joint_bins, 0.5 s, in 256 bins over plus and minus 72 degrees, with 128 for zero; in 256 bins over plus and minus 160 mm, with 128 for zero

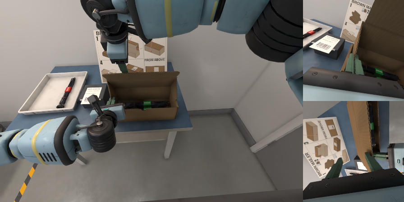R joints 141 -2 -103 70 -87 78 -18, 596 63 288, 42 -1 -91, -91 1 -42, 68. L joints 89 37 -91 121 -9 -89 97, 563 140 124, 94 7 -32, 10 -99 6, 2. Torso joints 404. Base. Camera 193 -5 527, 66 -4 -75, -6 -100 0

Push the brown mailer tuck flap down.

119 127 128 126 134 131 125 158 128 128 128 128 128 128 128 1 128 128 128 128
